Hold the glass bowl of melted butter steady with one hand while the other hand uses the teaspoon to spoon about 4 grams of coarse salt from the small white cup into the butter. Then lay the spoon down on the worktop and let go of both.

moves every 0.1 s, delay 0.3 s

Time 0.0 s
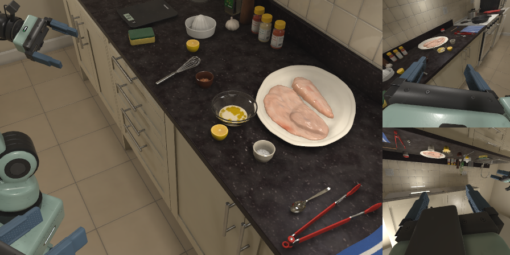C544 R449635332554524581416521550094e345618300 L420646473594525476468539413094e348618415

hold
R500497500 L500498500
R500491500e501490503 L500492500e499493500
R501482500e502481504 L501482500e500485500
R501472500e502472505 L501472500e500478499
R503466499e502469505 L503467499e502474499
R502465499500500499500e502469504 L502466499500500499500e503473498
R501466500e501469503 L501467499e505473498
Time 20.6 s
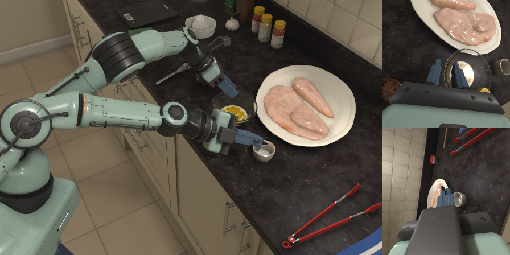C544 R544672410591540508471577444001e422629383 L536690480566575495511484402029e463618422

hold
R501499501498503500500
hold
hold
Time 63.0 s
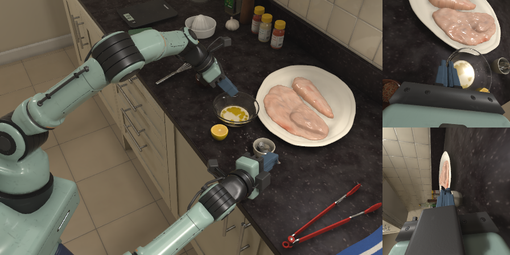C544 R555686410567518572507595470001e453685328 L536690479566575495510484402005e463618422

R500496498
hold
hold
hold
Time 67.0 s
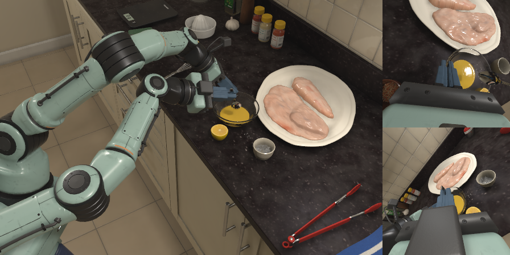C544 R531666447589533530509552415001e448657361 L536690479566575495510484402005e463618422

R505508448519516505500e511516464 L499497500
R507509441518516504500e510518459 L498492500500500500511
R509511433517515504500e510520453 L498482499
R510511427517515504500e508520447 L498473497500500500515
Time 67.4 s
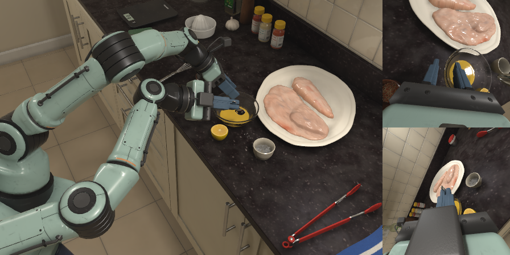C544 R532665433592533521492569428001e452659352 L536690479566575495510484402036e463618422

R511512424516514504500e505520446 L502470488501503499500
R511512424516514504500e502520447 L507474474502506499516
R510512433514512504500e499519454 L514482459503510498500
R507509446512510503500 L520489446504513498505
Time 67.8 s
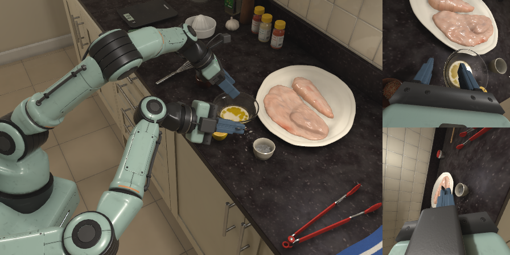C544 R534668414593534512478580445001e455665338 L536686479566575495510484402062e462616421

R505506465508507502500 L523494439505515497500
R503503481 L525498436505516497504e497496472
L524503435506516497500e499499472
R500500498 L523508435505516497503e501503473
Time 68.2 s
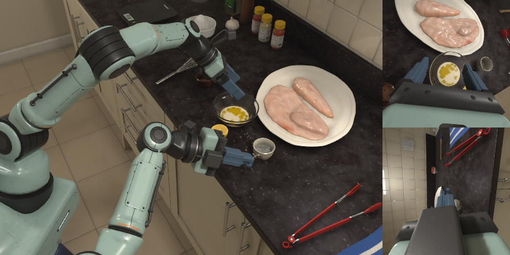C544 R537671392593537505468587462001e455671323 L539679469567574491501487401083e459612416

L523512435505516497500e502505475
L522515436505515497500e504507476
L519514444504514497500e504508479
L515512455503511497500
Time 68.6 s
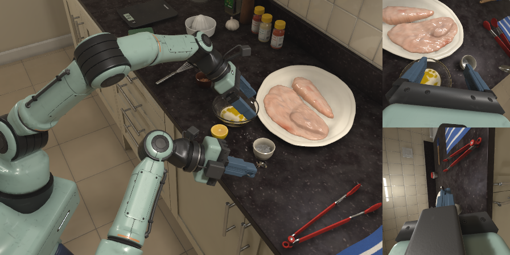C544 R538672387593537503466588467001e455672320 L546679449567572484484493402090e458611408

L509508470502507498500
L505504484501504499500
hold
hold
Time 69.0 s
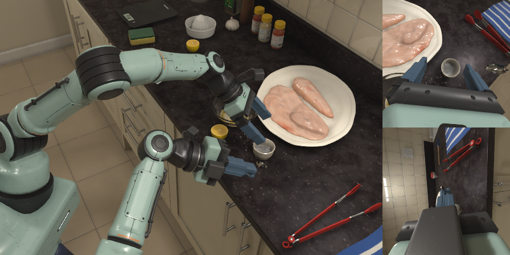C544 R538672387593537503466588467001e455672320 L553684430566571477469499405090e459613401

hold
L500501500500500500497
L501506499
L501512499500500500493
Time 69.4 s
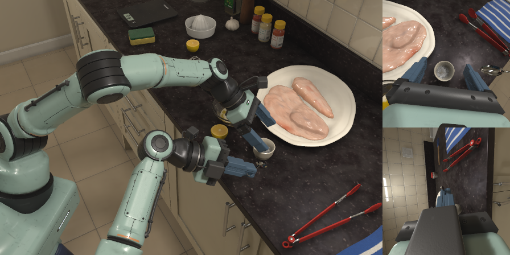C544 R538672387593537503466588467001e455672320 L554685426566571475465500406090e460614399

L503521498
L504527498500500500497
L505530498
L504528498
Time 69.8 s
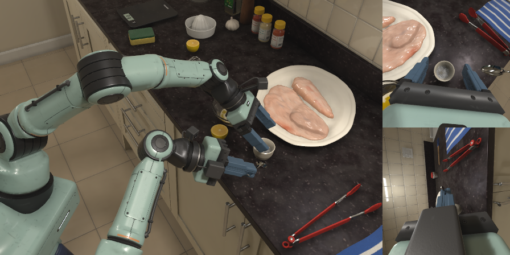C544 R538672387593537503466588467001e455672320 L554686426566571475465500406083e460615400

L504522499e509514498
L502516499
L502509499
L501504499
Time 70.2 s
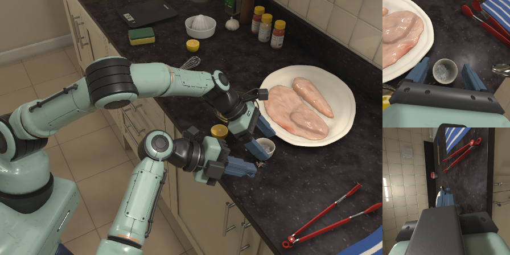C544 R538672387593537503466588467001e455672320 L555695425566571475465500406080e463619400

hold
hold
hold
L500500500500500500468
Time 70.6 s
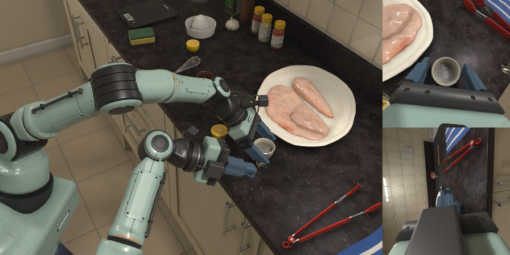C544 R538672387593537503466588467001e455672320 L556699425566571475465500406080e465621399

hold
hold
hold
hold
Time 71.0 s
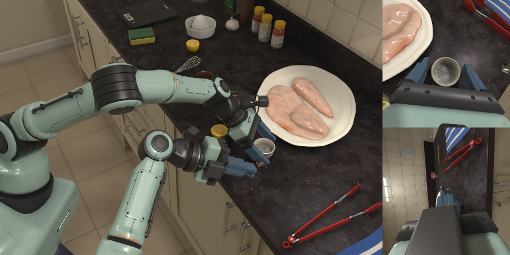C544 R538672387593537503466588467001e455672320 L556699425566571475465500406072e465621399

hold
hold
L500495500498499500500
L500490500495499501500
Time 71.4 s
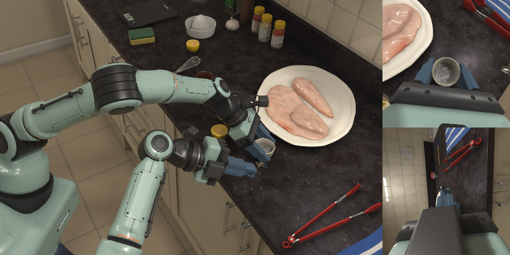C544 R538672387593537503466588467001e455672320 L556699425566571475465500406059e465621399

L500482500489498502500
L500477500484497503500
L500474500479496503500
L499475499477495503500
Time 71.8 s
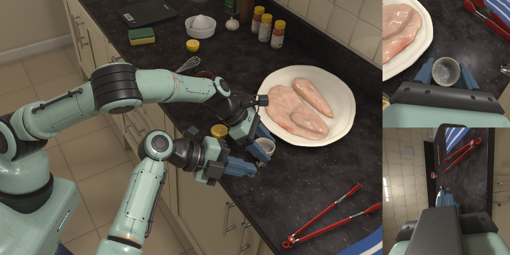C544 R538672387593537503466588467001e455672320 L556698425566570475466498406059e465621400

L500476499475495503500
L499477498475495503500e500499521
L500477499474495503500e501500520
L500478499475495503500
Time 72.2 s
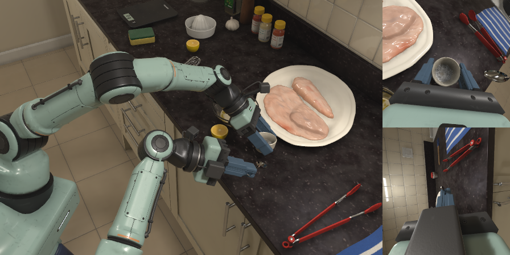C544 R538672387593537503466588467001e455672320 L556690425565567464470479407059e464619406

L500479499474495502500
L500481500475496502500
L500486500474496501500
L500488501475495500500
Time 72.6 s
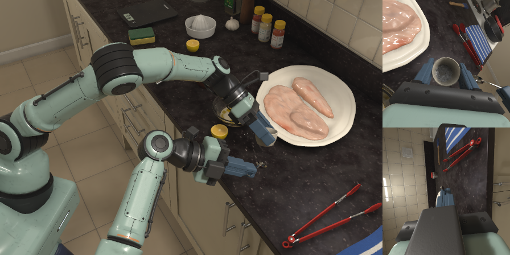C544 R538672387593537503466588467001e455672320 L556683424565557450476453415059e464618412

L500490501474495500500
L500490501474495500500e503508514
L500491501474495500500
L500492501475495500500
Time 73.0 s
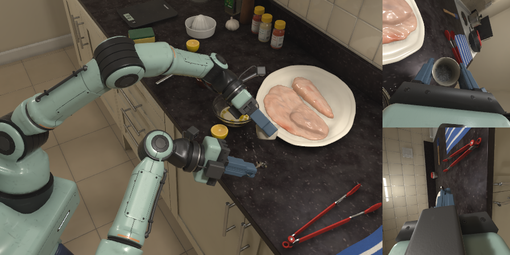C544 R538672387593537503466588467001e455672320 L556678424567543440481431430059e464619419

L500492502475495500500
L500492502476495500500
L500493501480496500500
L500495501487498500500
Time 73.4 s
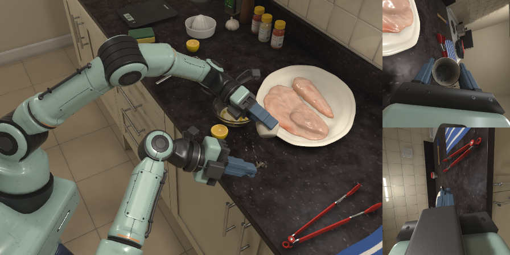C544 R538672387593537503466588467001e455672320 L556675425571525434485414451059e465621423

L500497501493499500500
L500499500498500500500
L500501499505501500500
L500504499512502500500
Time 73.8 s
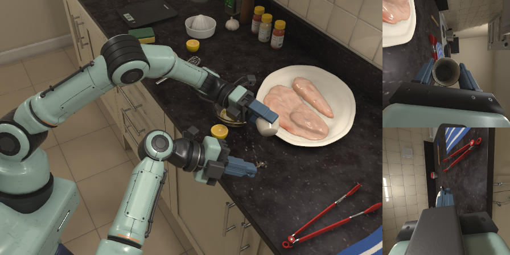C544 R538672387593537503466588467001e455672320 L556673425574510433487405471059e466623427

L500506498518503500500e499495489
L500508498522504500500
L499508498524505500500
L500508499525505500500
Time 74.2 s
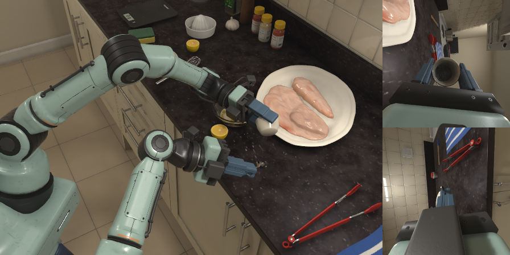C544 R538672387593537503466588467001e455672320 L556673425573511433486406469059e466623427

L500508499526505500500
L500508500526505500500
L500509499526505500500e498493482
L500510499526505499500e498495480
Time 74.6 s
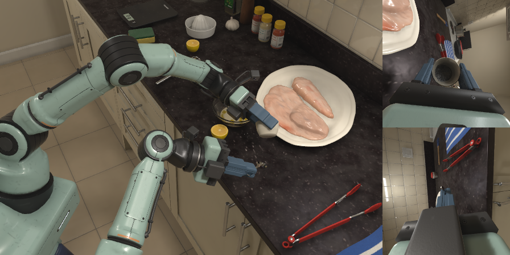C544 R538672387593537503466588467001e455672320 L556676424570528434484416448059e465621423

L500514499525505499500e499496479
L500518498525505498500e499497479
L499520498525505497500e499498478
L499522497526505497500
